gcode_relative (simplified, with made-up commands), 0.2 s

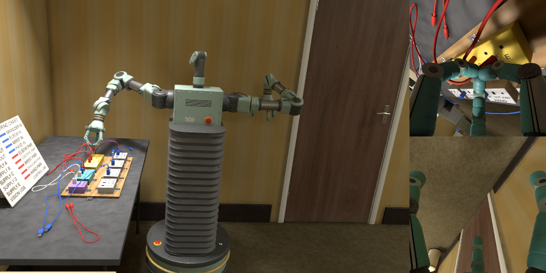R 232 -474 273, 0 0 -100, 100 0 0, 142, tips 0 -82 147, 71 41 147, -71 41 147. L -52 584 108, -51 11 -85, 84 -12 -52, 1, tips 0 9 131, 8 -1 134, -8 -2 134. Base. Camera -1876 145 719, 96 -10 -27, -9 -99 7

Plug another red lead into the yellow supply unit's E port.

T2 G91 G1 X2.2 Y1.5 Z-9.4 A0.5 B2.8 C0.0 S0.0
